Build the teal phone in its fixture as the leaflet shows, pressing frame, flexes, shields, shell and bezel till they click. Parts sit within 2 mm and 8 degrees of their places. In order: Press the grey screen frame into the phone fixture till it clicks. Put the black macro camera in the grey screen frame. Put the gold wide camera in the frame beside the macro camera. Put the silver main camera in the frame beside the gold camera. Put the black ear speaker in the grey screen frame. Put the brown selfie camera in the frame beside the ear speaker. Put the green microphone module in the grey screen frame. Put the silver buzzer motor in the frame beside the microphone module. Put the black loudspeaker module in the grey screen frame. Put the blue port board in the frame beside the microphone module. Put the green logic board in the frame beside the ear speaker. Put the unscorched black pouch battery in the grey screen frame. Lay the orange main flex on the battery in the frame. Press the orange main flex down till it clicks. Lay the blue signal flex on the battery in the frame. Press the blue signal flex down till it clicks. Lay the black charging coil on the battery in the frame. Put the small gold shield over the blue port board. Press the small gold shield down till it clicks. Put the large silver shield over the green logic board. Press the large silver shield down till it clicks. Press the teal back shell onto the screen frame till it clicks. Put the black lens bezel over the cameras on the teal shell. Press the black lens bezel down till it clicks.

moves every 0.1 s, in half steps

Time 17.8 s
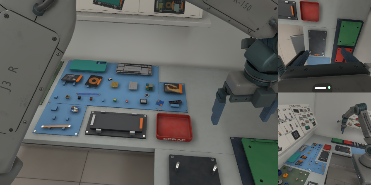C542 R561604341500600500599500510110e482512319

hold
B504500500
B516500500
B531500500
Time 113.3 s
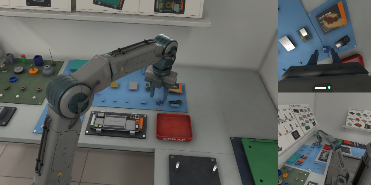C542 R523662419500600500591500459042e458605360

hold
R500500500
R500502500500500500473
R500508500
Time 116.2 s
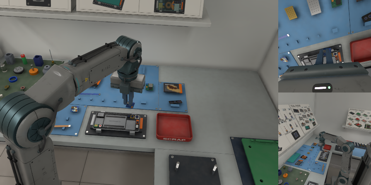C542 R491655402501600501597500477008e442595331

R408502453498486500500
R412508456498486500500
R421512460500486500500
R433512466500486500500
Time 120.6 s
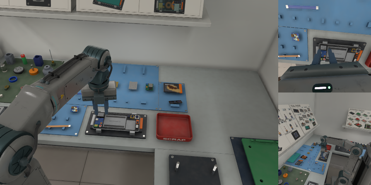C542 R471657395499600500599501516024e438595312

R558486557501448504505
R566488565501446504500
R570492568503446503505
R571496570503446503500
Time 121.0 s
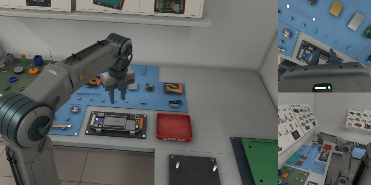C542 R485655409495600500584504554034e442595331

R571502570502446502506
R571518570504446501500
R570532568505446503505
R569526569505446503500
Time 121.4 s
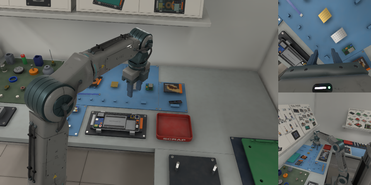C542 R499658422493600500560504580045e449601353

R566512565505446503506
R558502557507446503500
R550502548507448503500
R537502537505456503500
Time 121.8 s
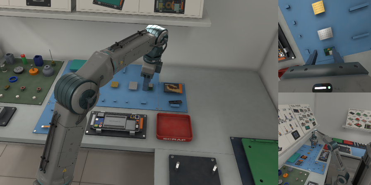C542 R513660436491600500520502598051e460610368

R526506527504466501500
R514506515504478501500
R508506507502490500500
R503504503
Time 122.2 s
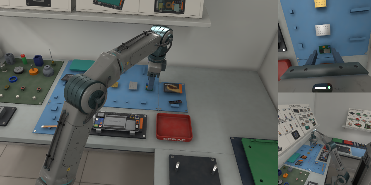C542 R516661439490599501506500600051e465614372

hold
R500500500500500500500
hold
R500502500500500500491
R498506500
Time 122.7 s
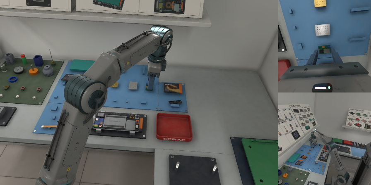C542 R516662439490599501506500600042e465614372

R498510500
R498512500
R500510500
R500508500
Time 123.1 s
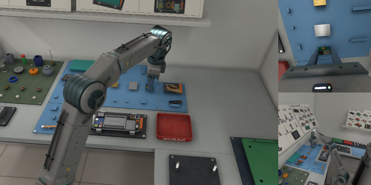C542 R515664439490599501506500600042e465614372

hold
hold
R498500500500500500497
hold
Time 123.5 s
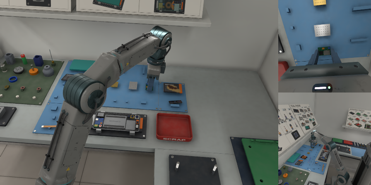C542 R515664439490599500506500600040e465614372

hold
R502500500500500500494
hold
hold
hold
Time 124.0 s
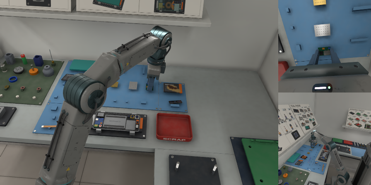C542 R515664439490599500506500600037e465614372

R500490498
R500480498
R497478495
R495484487
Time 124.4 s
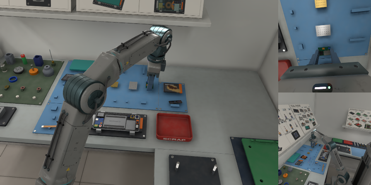C542 R515661439490599500506500600037e465613371

R490488472
R484492456
R479494441
R475494426
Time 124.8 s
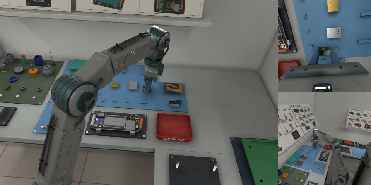C542 R511659428490599501506500600037e460607363

R473480416
R470466410
R467474409
R467490409
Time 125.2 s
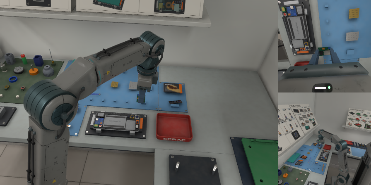C542 R505655409490600501506500600037e451599346

R470502412
R473506416
R475512426
R478514437
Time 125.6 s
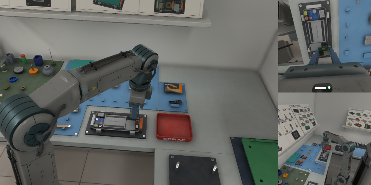C542 R499657391490600501506500600037e444595329

R483516452
R488514466
R494512481
R498508490
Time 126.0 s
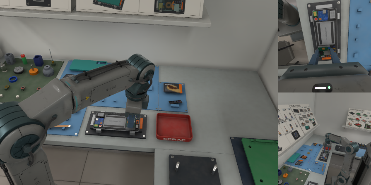C542 R497659385490600500506500600037e440595322

R499506496
hold
hold
hold
R500504500
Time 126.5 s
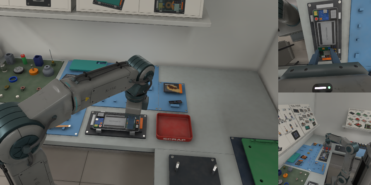C542 R497660385490600500506500600037e440595322

R502508500
R502510500
R500512500
R498508500
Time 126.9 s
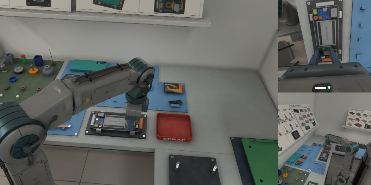C542 R497662385490600500506500600037e440595322

R498504502
R500504500
R502504498
R500504498
R498504498
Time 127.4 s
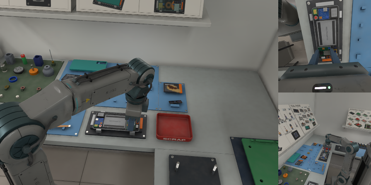C542 R497662384490600501506500600037e440595322

R497504503
R497504505
R501504504
R504502501
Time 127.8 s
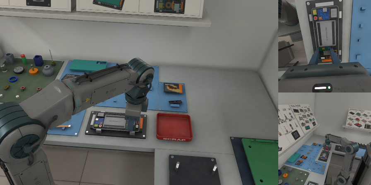C542 R497662385490600500506500600037e440595322

hold
R502502500
hold
hold
R500500500
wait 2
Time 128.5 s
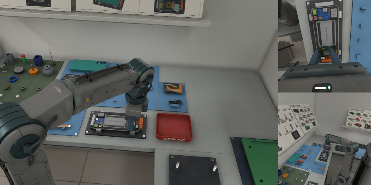C542 R497663385490600500506500600037e440595322

hold
R500500500500500500510
hold
hold
hold
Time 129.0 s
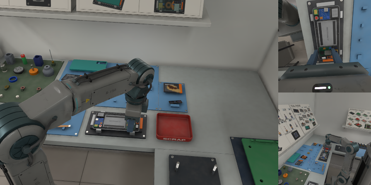C542 R496662384490599500506501600045e440595322

hold
R501502506502500500493
hold
hold
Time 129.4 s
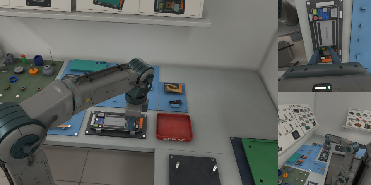C542 R497662385490600500506500600038e440595322

hold
R500494500
R500486500
R497484505
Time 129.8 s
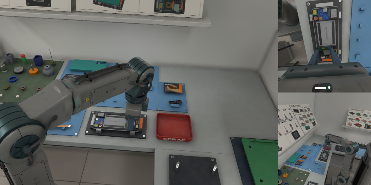C542 R497661385490600501506500600039e440595322

R490486510498500500504
R478486521496500499500
R469484534496502499507
R456484549495502497500
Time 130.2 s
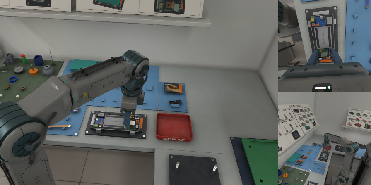C542 R493658388491600499506502600046e440595323

R446484559495502497504
R437484567495502497500
R434488572494502499503
R431490575494502499500
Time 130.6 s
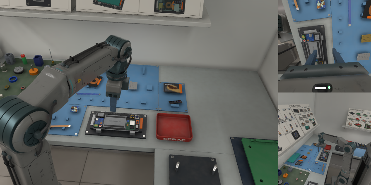C542 R479655403493600494508506599053e441595329

R430496573495502497504
R432518572495502497500
R432536572496502499504
R433532574496502499500
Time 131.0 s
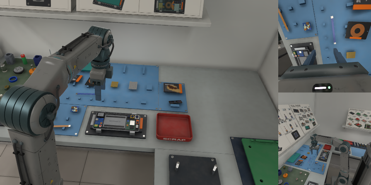C542 R464658419495599490510510599061e442597340

R432518572495502497503
R432508572495502497500
R432502572495502497504
R434498570496502499500
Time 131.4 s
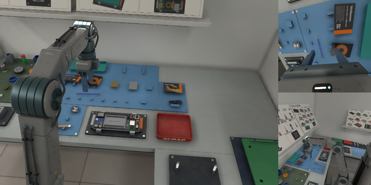C542 R449660435497599486512514598068e440601355

R437498567496502499503
R446496559495502497500
R454496551495502497500
R464496539496502499500
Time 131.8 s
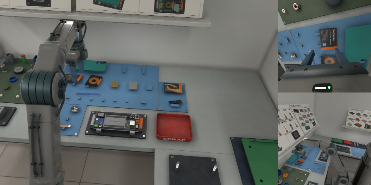C542 R437659448498598483514518597071e438608370

R475498526498502498500
R485498516
R492496508
hold
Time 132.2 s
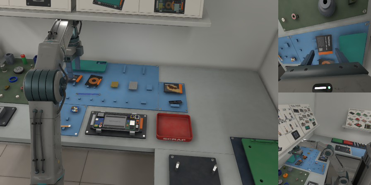C542 R433659452499598481515519597071e436611375

hold
hold
R500510498500500500496
R500522498
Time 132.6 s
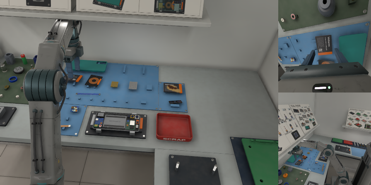C542 R433659452499598481515518597067e436611375

R499526496
R501524496
R501516496
R500510498
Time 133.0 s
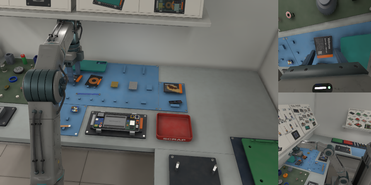C542 R433665451499598481515519597067e436610374

hold
R500502500
R500500500502500502493
hold
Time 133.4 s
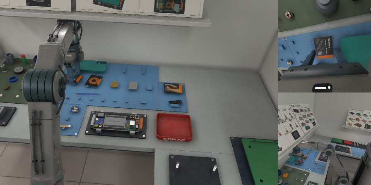C542 R433665451498598482515518597060e436610373

R500500500500500500500
hold
hold
R500500500500500500497
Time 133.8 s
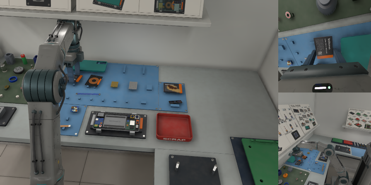C542 R433665451499598482515518597058e436610373

hold
R500500500500500500495
hold
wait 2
R500482500
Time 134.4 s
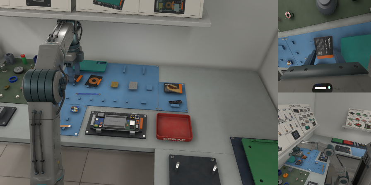C542 R433665451499598482515518597057e436610373

R502468498
R505472493
R510486490502498500500
R520496477
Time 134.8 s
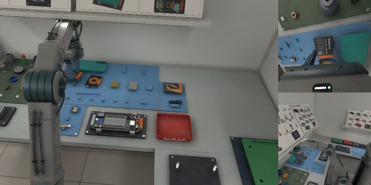C542 R434660450499598483514517597057e437609372

R531500462504498499500
R542500450504498501500
R552498437504498501500
R558500430506498501500
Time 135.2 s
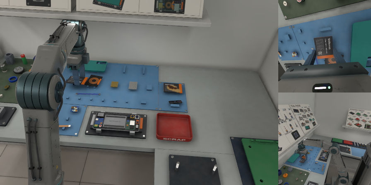C542 R443660440499599486513515598057e439603360

R563500425506498499500
R565496422506498499500
R563490423504498499500
R563474423504498499500
